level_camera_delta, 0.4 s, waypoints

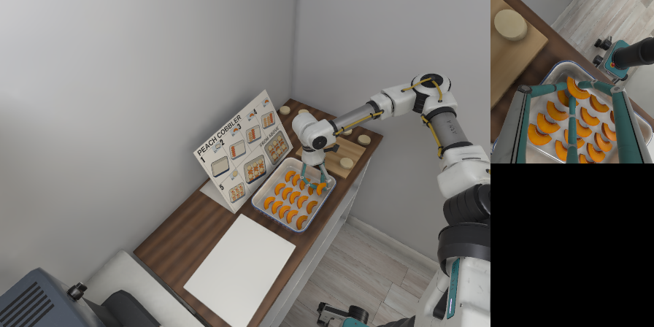R 226 948 655, 26 96 -15, -47 -1 -88, 26, tips 0 -18 199, 18 10 199, -16 10 199. Base. Camera 989, -6 77 64, 100 7 0

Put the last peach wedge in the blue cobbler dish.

R499518499501501499485t500501500i494498499m504500499 B500500500
